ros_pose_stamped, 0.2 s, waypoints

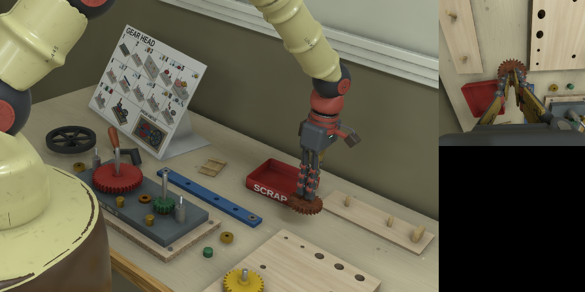R 657 -298 117, -1 1 -100, -99 12 1, 10. Base. Camera -412 -665 823, 76 44 -48, 54 -84 8
pose: {position: {x: 0.6566, y: -0.2976, z: 0.1168}, orientation: {x: -0.664, y: 0.748, z: 0.009, w: 0.000}}
gripper: {position: 0.0095}
base: {forward: 0.0000, left: 0.0000, turn_left: 0.000}

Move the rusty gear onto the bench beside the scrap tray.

pose: {position: {x: 0.6651, y: -0.3080, z: 0.0871}, orientation: {x: -0.665, y: 0.747, z: 0.000, w: -0.005}}
gripper: {position: 0.0000}
base: {forward: 0.0003, left: -0.0001, turn_left: 0.000}
